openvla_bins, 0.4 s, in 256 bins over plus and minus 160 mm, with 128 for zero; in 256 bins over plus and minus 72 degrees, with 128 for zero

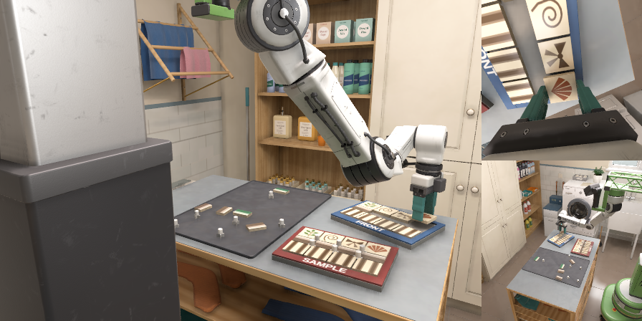R 539 156 1060, 1 97 24, 79 -16 59, 55. Base. Camera 472, -2 -97 -24

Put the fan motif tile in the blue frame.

129 129 127 129 129 128 136 128 128 128
